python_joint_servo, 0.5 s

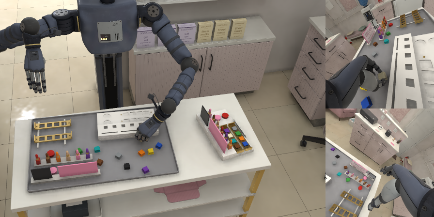R joints 91 66 -53 110 -102 98 -141, 502 -325 409, 0 0 -100, 100 0 0, 96, tips 15 -12 123, 21 106 124, 4 106 125, -13 107 122, -28 104 102. L joints 52 31 -59 77 85 -60 -28, 568 81 43, -17 -14 -98, -49 87 -5, 8, tips 15 -31 124, 16 -65 125, 6 -44 72, -10 -40 64, -21 -39 58. Torso joints 757. Base. Camera 1764 -155 1468, -68 19 -71, 22 97 5
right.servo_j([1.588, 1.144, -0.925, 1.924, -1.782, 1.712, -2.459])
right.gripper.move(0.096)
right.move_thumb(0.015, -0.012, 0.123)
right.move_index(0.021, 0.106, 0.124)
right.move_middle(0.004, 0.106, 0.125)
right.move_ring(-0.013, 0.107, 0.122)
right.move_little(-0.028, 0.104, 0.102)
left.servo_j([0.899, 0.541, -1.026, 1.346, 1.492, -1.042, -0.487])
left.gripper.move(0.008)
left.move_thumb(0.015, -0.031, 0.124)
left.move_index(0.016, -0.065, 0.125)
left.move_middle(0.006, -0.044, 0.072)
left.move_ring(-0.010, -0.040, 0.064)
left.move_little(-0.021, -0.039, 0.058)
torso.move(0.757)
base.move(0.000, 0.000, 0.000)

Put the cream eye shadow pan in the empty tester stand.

right.servo_j([1.588, 1.145, -0.925, 1.925, -1.782, 1.711, -2.459])
left.servo_j([0.943, 0.632, -1.004, 1.571, 1.570, -1.139, -0.521])
left.gripper.move(0.000)
left.move_thumb(0.016, -0.043, 0.120)
left.move_index(0.017, -0.054, 0.121)
left.move_middle(0.006, -0.044, 0.067)
left.move_ring(-0.010, -0.040, 0.059)
left.move_little(-0.021, -0.040, 0.054)
